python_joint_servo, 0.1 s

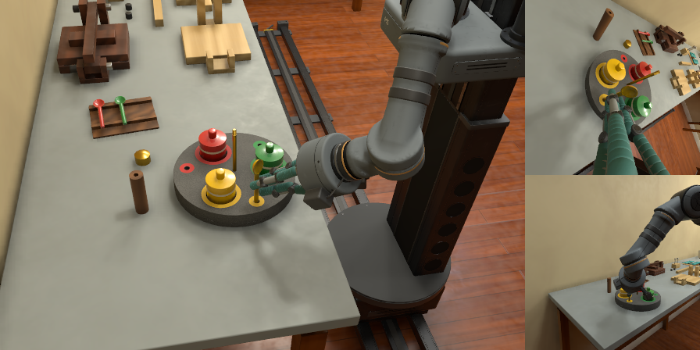R joints -57 -3 62 82 -75 76 36, 524 357 967, 55 -52 -66, 39 -53 75, 12. Torso joints 849. Base. Camera 677 1046 1647, -16 -72 -68, -98 19 3
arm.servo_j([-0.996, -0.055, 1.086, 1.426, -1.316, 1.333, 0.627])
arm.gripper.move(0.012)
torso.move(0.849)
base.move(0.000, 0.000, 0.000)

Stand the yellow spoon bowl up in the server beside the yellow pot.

arm.servo_j([-0.994, -0.057, 1.101, 1.422, -1.317, 1.323, 0.640])
arm.gripper.move(0.008)
